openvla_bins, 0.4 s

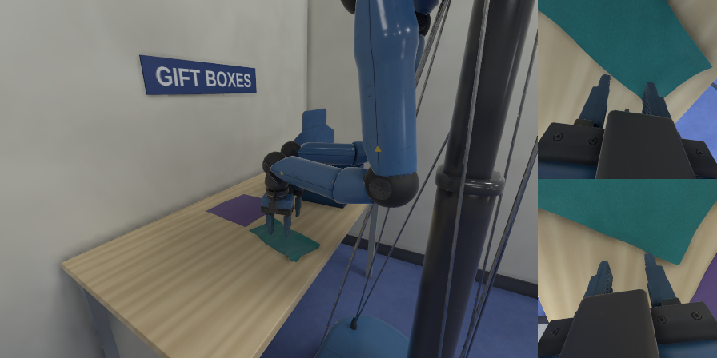R 81 122 927, 1 97 25, -94 -8 34, 44. L 34 165 801, 6 93 37, 94 7 -33, 45. Base. Camera 471, -4 -95 -31

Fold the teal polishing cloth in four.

129 142 111 129 183 146 120 113 132 141 131 184 145 121 128 128 128
